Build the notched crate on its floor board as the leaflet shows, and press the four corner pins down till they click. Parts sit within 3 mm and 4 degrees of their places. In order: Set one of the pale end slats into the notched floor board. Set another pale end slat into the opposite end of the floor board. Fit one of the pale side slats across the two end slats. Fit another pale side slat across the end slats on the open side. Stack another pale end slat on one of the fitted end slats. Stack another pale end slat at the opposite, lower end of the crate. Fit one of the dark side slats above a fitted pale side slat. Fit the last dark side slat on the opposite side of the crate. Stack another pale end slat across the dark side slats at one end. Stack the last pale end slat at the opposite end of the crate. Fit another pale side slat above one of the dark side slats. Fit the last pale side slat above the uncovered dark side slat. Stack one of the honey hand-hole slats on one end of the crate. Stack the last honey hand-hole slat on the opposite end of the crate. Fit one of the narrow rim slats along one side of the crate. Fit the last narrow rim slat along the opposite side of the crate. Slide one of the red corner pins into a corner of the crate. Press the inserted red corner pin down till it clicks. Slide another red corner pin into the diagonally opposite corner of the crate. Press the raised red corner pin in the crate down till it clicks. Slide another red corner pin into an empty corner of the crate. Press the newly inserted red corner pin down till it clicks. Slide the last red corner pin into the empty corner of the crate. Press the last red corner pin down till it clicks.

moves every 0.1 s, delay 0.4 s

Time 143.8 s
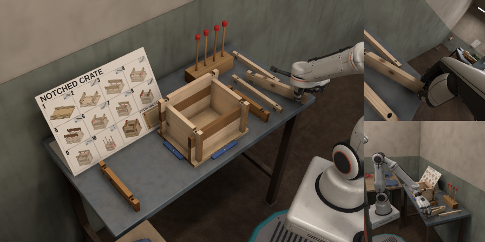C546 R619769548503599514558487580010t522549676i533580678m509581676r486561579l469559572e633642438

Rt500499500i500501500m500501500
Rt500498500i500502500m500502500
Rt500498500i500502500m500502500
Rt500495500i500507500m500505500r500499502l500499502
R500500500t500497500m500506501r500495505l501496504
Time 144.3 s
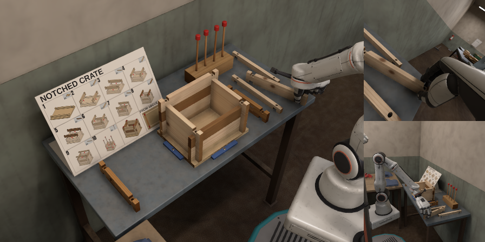C546 R619770548502599514558487581013t521547676i534582678m510582677r486561579l469559572e633642439

Rr500497509l500498506
Rr500499505l501499504
Rr500500503l501499508
Rr500500503l501499506
Rm499501500l501499505
Rr500500503
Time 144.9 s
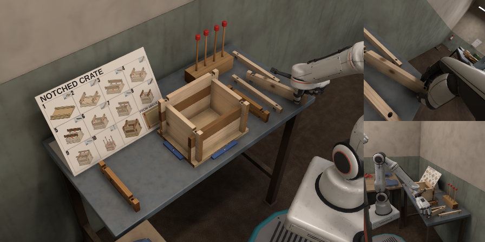C546 R619771548502599514558487581025t521543676i534589678m509589677r486557585l469556576e633642439

Rr500500503
R500496499r500500503
R500484498
R501470495499500500500
R501459487497500500500r500500501
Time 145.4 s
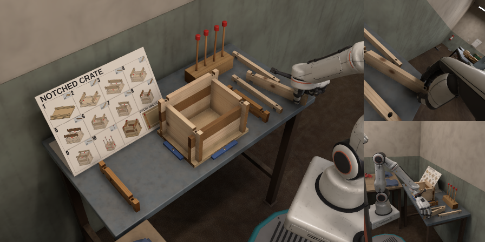C546 R619771548502599514558487581026t521543676i534590678m509590678r486557591l470555584e633642439

R496457484496500501500
R479463493495500501500
R464476509494500501500
R460498527493500501500
R462514539494500501500
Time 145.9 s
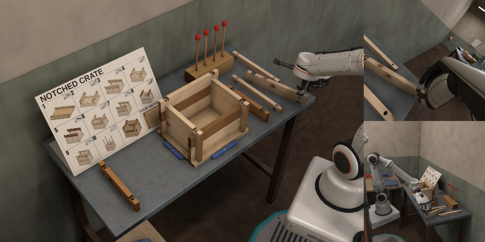C546 R619757544502599512558489581026t521543676i534590678m509590678r486557594l470555584e638643429

R471520542495499501500
R479518538497499501500
R488516525498500502500
R495515511
R500509503
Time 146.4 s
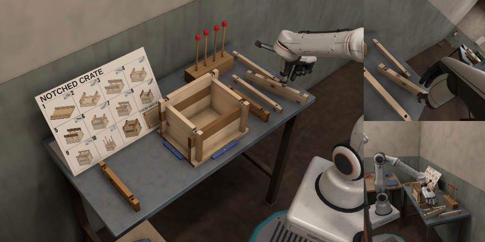C546 R601752555501600502559498581026t521543676i534590678m509590678r486557594l470555584e633642440

hold
R501500500501500500500
R500500499
hold
hold
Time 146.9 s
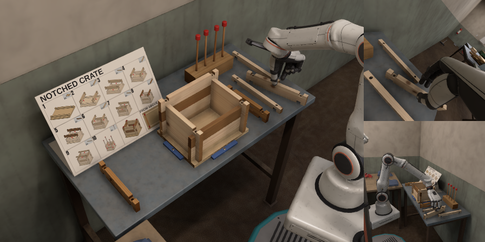C546 R597759564500600499558501581026t521543676i534590678m509590678r486557594l470555584e624643455

hold
R501507500
R501515500
R501519500
R501517500t500502500i500498500m500498500
R501511500t500504500i500495500m500496500
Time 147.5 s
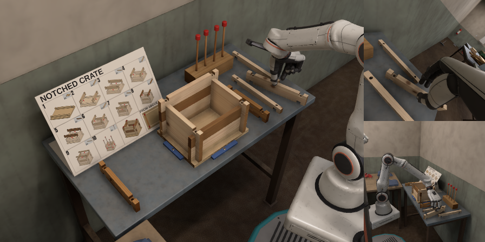C546 R597759563500600499558501581026t521543676i534590678m509590678r486557594l470555584e625643455

R500504500m500496500
Rt500503500i500495500m500496500
Rt500503500i500495500m500496500
Ri500495500m500496500
Rt500500501i500499500m500496500
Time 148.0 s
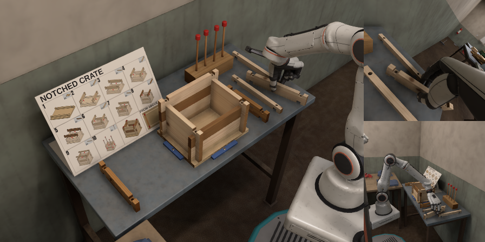C546 R597767564500600499558501581024t521544676i534588678m508589678r486557594l470555584e622644459

Rt500498500m500495500
Rt500501500i499498500m501500500
Rt501512497i499493498m500497498r500501498l500501498
Rt502523493i498489496m500493496r500500496l501500496
R501498499t503528490i497486494m499489494r500500496l501501496
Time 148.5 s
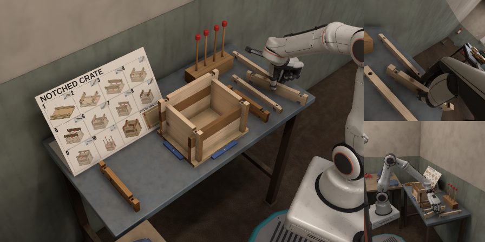C546 R597768564500600499558501581014t521547677i534582678m508582678r486557594l470555584e622644459

R501486499r500500496l501501496
R500472499500499500500i497486495m499488495r500500496l501501496
R498458498500494500500m499488495r500500496
R496450494500489500500r500501496l500501497
R489446486500484500500r499501496l500501497
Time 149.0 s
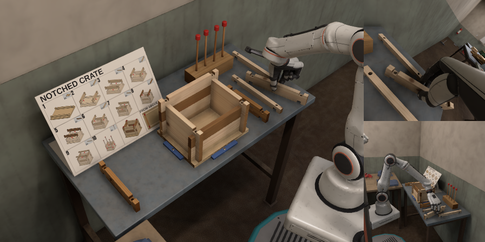C546 R597768564500600499558501581010t521549676i534580678m509581677r486557590l470556581e622644459

R481448477499481500500
R473455469499480500500r499501497l500501497
R468462463499480500500
R464470459499479501500
R462475457499479501500r500502498l500501499
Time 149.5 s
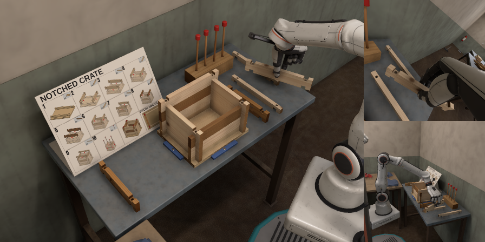C546 R595746561500600500545500589010t521549676i533580678m509581677r486558584l470558576e630642445

R460480455499479501500
R459484454498479501500
R458488453498479501500
R458490454498479501500
R458493453498479501500
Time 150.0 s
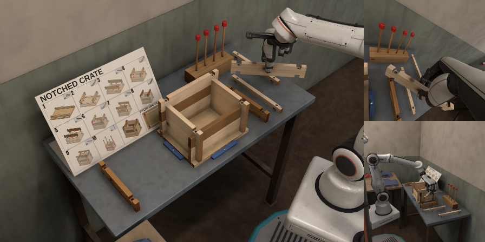C546 R577726541501600500509500600010t521549676i533580678m509581677r486559581l469559573e642643428

R458496453498479501500
R458500453498480501500
R458502454497480501500
R462506459497481501500
R470510467498485501500
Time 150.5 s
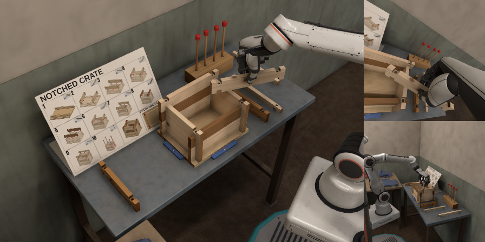C546 R555719516502600500470500595010t521549676i533580678m509581677r486560580l469559572e653645426

R482514480498491502500
R492516491498495502500
R498511498
R500504500
hold
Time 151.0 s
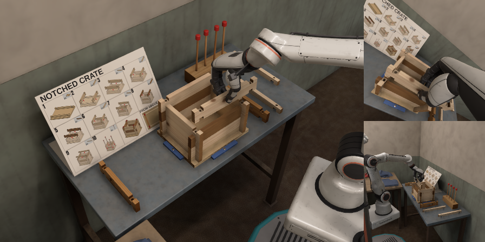C546 R535721494502600500439502579010t521549676i533580678m509581677r486560580l469559572e653645432

hold
hold
hold
hold
R501499501
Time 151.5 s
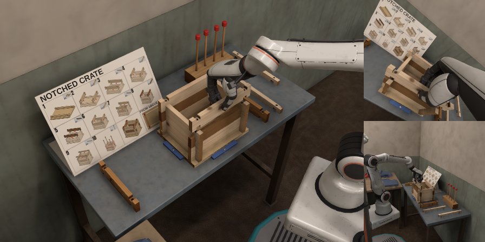C546 R533725491501600498436502577010t521549676i533580678m509581677r486560580l469559572e653644432

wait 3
R500501500501500500500
R500503500502501501500
R501505499502501502500
R501505498502501502500
R501505499
R500505500
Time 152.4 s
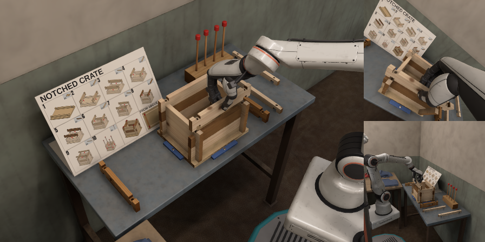C546 R533725491501600499436501577010t521549676i533580678m509581677r486560580l469559572e653644432

R500504501
R500504500
R501505500
R501505500
R501505501
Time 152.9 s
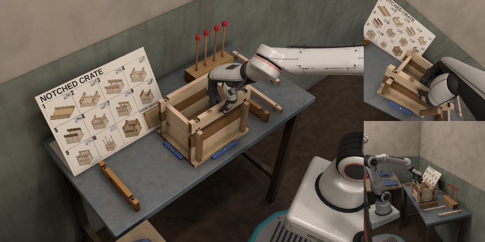C546 R533728491499600501437498578010t521549676i533580678m509581677r486560580l469559572e654645432

R500504500
R500505500
R500505500
R501505500
R501504500t502517495i499491497m500492497r500501500
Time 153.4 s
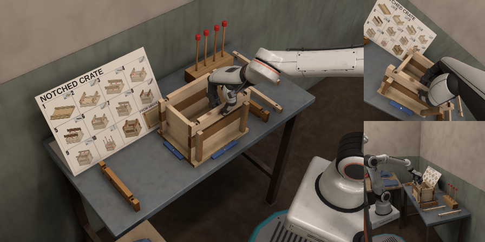C546 R533731491499600501437498578010t521549676i533580678m509581677r486560580l469559572e653645433

Rt500504499i500498499m500498499r500501500
Rt500499500i500501500m500501500r500499500
Rt500499500i499502500m500501500r500499500
Rt500499500i499502500m500502500
Rt500498500i500502500m500502500
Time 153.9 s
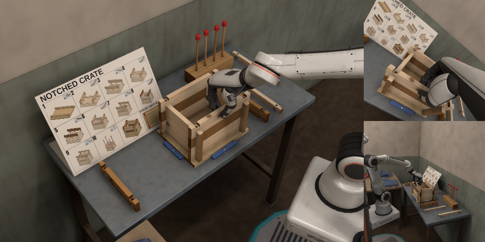C546 R533734491499600501437498578010t521549676i533581678m509581678r486560580l469559572e653644433

Rt500494500i500507500m500507500r500499503l500499502
Rr500496504l501496504
Rt500498500i500505500r500498508l500499506
Rl501499504
Rr500499505l500501505
Ri501500500r500500503
Rr500500503l500500502
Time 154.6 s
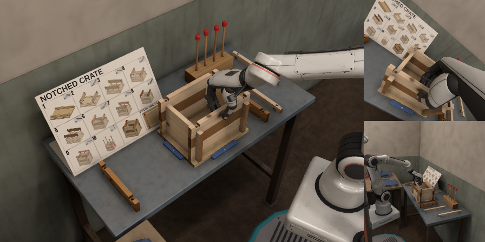C546 R533734491499600501437498578025t521542676i533589678m509589678r486558583l469558574e653644433

Rr500500503l500500502
Rr500500503
R500496501r500501502l501499502
R500485501500501500500
R503475503500504500500
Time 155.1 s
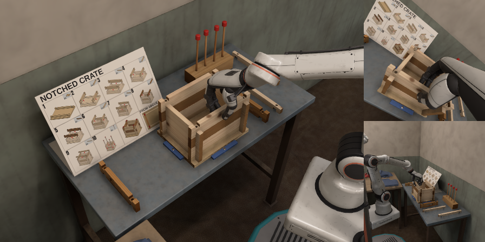C546 R533734491499600501437498578026t521543676i534590678m509590678r486556590l469557581e653644433

R508471511500512500500l500499501
R515473522500520500500
R521481532500524500500
R525490539500526499500
R527499542499527499500
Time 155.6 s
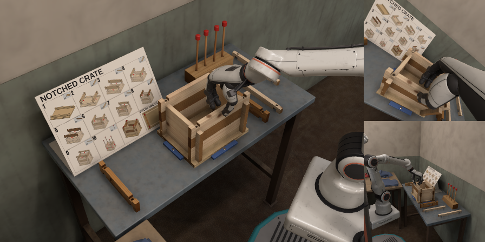C546 R533728491498600502439498579026t521543676i534590678m509590678r486557594l470556584e654645432

R527505543500527498500
R526511541500526498500
R525516540500526499500
R525522538501527499500
R524527536501527498500
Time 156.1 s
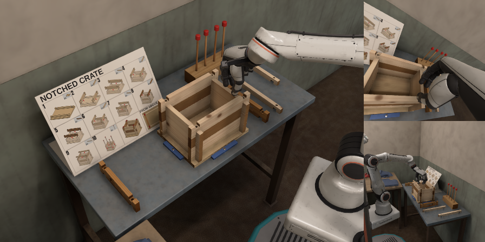C546 R544720508498600501478499598026t521543676i534590678m509590678r486557594l469555584e650644432

R521533532501527498500
R518538527501527499500
R514543522500527499500
R510543516500525499500
R507542510501523499500
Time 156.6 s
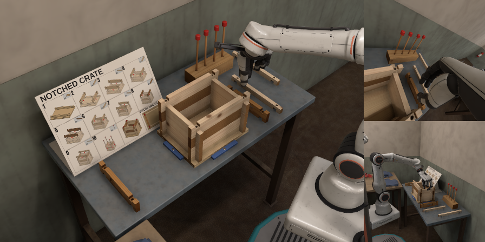C546 R558730529500600500527500596026t521543676i534590678m509590678r486557594l469555584e636642438

R503535505501518500500
R501525501500510500500
R501517500
R501507500
hold
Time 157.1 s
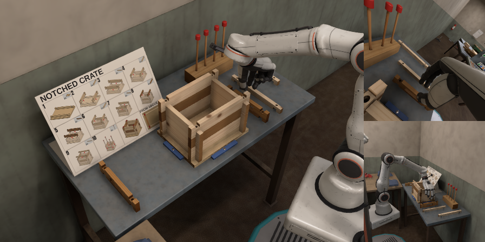C546 R564751540500600499569500573026t521543676i534590678m509590678r486557594l469555584e618644452

R501499499
hold
hold
hold
hold
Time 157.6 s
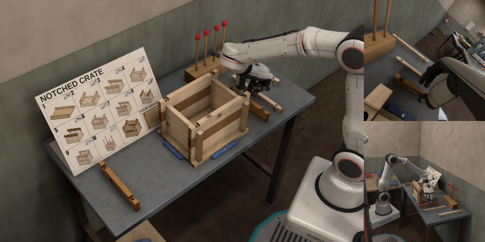C546 R564759540500600499575500566026t521543676i534590678m509590678r486557594l469555584e613645456

hold
R501509499501501500500
R502518499t500502500i500496500m500497500
R502516499t500505500i500494500m500495500
R501506500500500501500i500494500m500495500
Rt500504500i500494500m500495500
Rt500504500i500494500m500495500
Rt500501500i499498499m500495500
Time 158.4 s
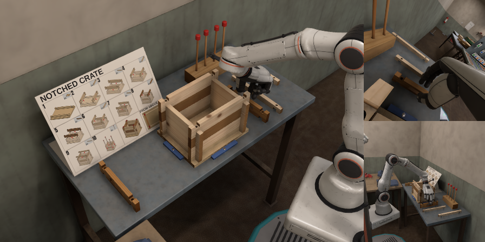C546 R565764540501600500575499566025t521543676i534589678m509589678r486557594l469555584e611646458

Ri499497499m500499500
Rt501511497i499493498m500496498r499500498l501500499
Rt502522493i498489497m499492496r500500496l501501496
Rt503529490i497486495m499488494r500500496
Rt503527490r500500496l501501496
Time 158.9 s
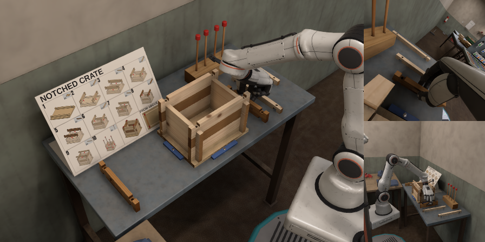C546 R565765540500600500575500566013t521547677i534582679m509582679r486557594l469555584e611646458

R501497500t504527490i497485494m499486493r500500496l501501497
R500487500r500500496l501501497
R500474499r500501496l500501497
R499461498500501500500
R498452498r499501496l500501497
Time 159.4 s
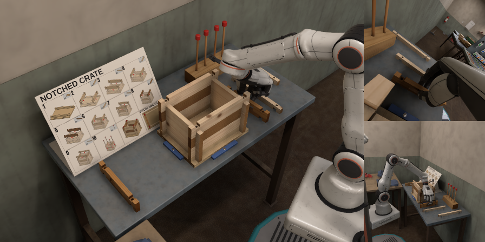C546 R565765540500600500575500566010t520550676i534580678m509582678r486557589l470556580e611646458

R494445496500502499500
R491443493r500501497l500501497
R486444489500502500500
R481446486r500502498
R473452481499502500500
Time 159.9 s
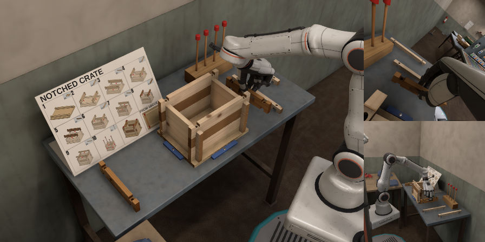C546 R564750539500600500576500565010t521550676i534580678m509581678r486558583l470558576e616644453

R467460477499502499500
R465476476i497486495r499502499
R468489478
R479502486499501500500
R491510493
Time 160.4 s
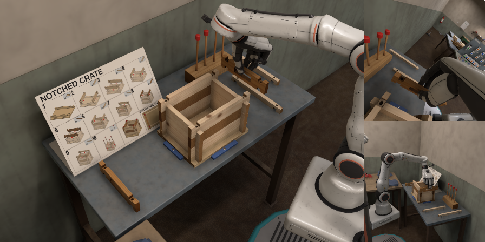C546 R555720533500600501578499562010t521550676i534580678m509581678r486560580l469559573e618643450

R498509498
hold
hold
hold
R501501500501499501500
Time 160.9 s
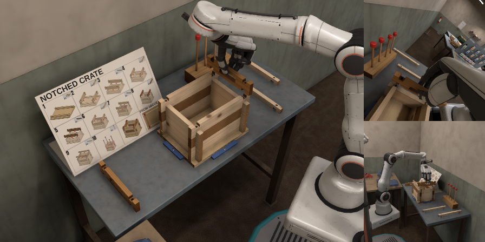C546 R542716524501600501580498560010t521550676i533581679m509581678r486561579l469559572e610645452

R500503500
R500504500502499501500
R500505500502499501500
R501505499
R501504500501500500500
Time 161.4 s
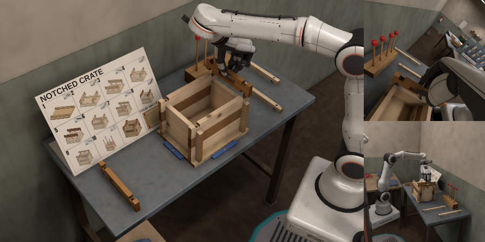C546 R541717524500600501579499561010t521550676i533581679m509581678r486561579l469559572e610645452

R501504500
R501504500
R501505500
R501505500
R501504500
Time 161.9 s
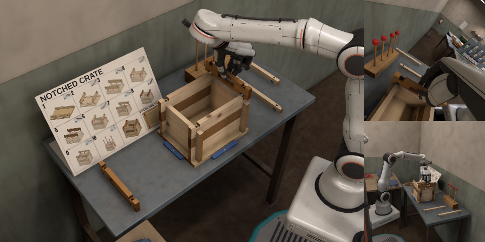C546 R541720524500600504579498562010t521550676i533581679m509581678r486561579l469559572e611645451

R501504500
R501504500
R501505500
R501505499
R501504499t502519494i498489496m499490495
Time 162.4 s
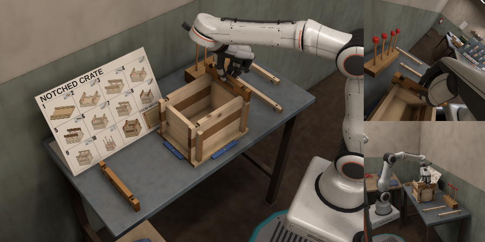C546 R541723524500600504579498562010t521550676i533581679m509581678r486561579l469559572e610645451

Rt501505499i500497499m500497499
R501500500t500499500i500501500m500501500
Rt500499500i500502500m500501500
Rt500499500i499502500m500502500
Rt500498500i500502500m500502500
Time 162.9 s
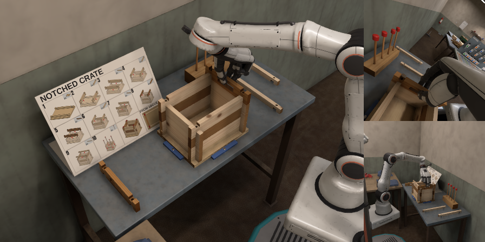C546 R541725524500600504579498562011t521549676i534581679m509582678r486561579l469559572e610645451

Rt500494500i500507500m500507500r500499502l500499502
Rt501494500i500507500r500498506l501497504
Rt501497500r501495507l501497508
Rt501500500r500498508l501499504
Rt500501500i500500499r500500505l500500502
Rr500501505l500500502
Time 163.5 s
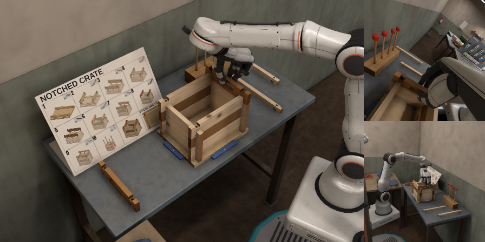C546 R541726524500600504579498562023t520544677i533587679m509588678r486560581l469559574e610645451

Rr500500503l500500504
Rr500500503l501500502
Rl501500502
R501497500500499500500l501500502
R500486500500498500500
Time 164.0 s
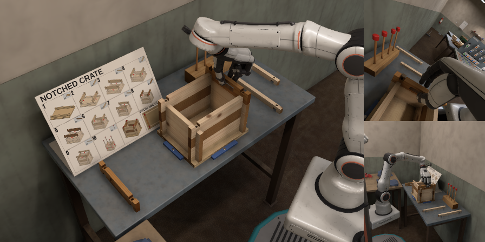C546 R541726524500600504579498562026t521542677i533590678m509590678r486558591l469556581e610645451

R498476497500496500500l500499501
R491477490500488500500r500499501
R482484483500479500500
R476493477500474499500
R472500473500472500500
R471505472499472500500
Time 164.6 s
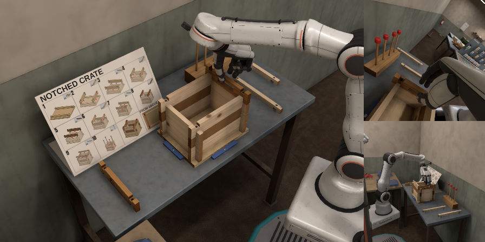C546 R540720523500600504577498564026t521542677i533590678m509590678r486558593l470556584e611645451

R471506473499472501500
R471508473499471501500
R471509473499471501500
R471510473499472501500
R471511473499472501500
